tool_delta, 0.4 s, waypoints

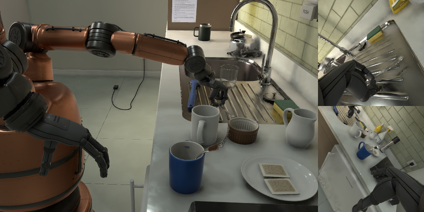R -145 304 394, 0 100 0, 99 0 17, 81, tips 13 -10 103, 18 89 104, 3 90 105, -11 90 102. L 221 435 929, 4 100 -6, -85 0 -53, 0, tips 14 -31 90, 16 -44 92, 6 -38 54, -8 -35 49. Camera 446, 0 42 91, 100 -1 0

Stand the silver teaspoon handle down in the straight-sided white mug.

R500500500500500500500 L500502476t501498500i501503498m500501502r500501501
